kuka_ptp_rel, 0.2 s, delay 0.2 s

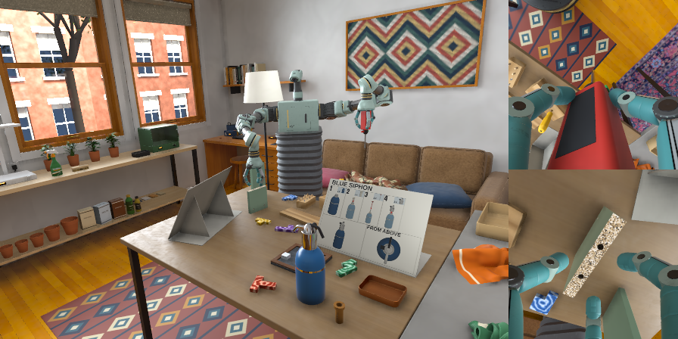R joints 89 21 -110 48 -102 89 -51, 637 -224 162, 0 0 -100, -63 -77 0, 59, tips 0 -38 147, 32 19 147, -33 19 147. L joints 115 63 -92 100 -128 139 113, 421 390 419, 0 0 -100, -60 80 -1, 40, tips 0 26 145, 26 -15 145, -24 -14 145. Torso joints 409. Base. Camera 2363 74 705, -95 -17 -26, -16 99 -7

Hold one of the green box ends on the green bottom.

R: PTP_REL {A1 -3.16, A2 -1.54, A3 0.44, A4 -3.83, A5 0.25, A6 -2.19, A7 -1.05}
R: GRIP(46.6)
R: SET_thumb({thumb_x 0.0, thumb_y 1.2, thumb_z -0.2})
R: SET_middle({middle_x 1.2, middle_y -0.7, middle_z 0.4})
L: PTP_REL {A1 0.00, A2 0.05, A3 -0.01, A4 -0.01, A5 0.00, A6 -0.01, A7 -0.05}
L: GRIP(25.7)
